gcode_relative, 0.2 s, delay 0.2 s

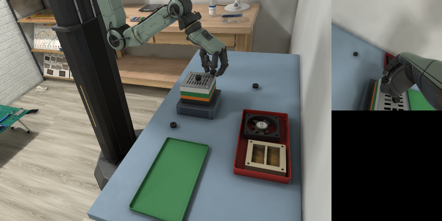R 550 -2 151, -1 0 -100, 99 -15 -1, 30, tips 19 32 149, 31 80 150, 9 81 150, -13 50 75. Camera 876 -818 623, -46 66 -60, 86 50 -12

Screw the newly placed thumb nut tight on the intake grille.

G91 G1 X0.9 Y-0.4 Z0.2 A-0.3 B0.1 C15.1 S29.8
M100 (ring) 0.1 -1.1 0.1
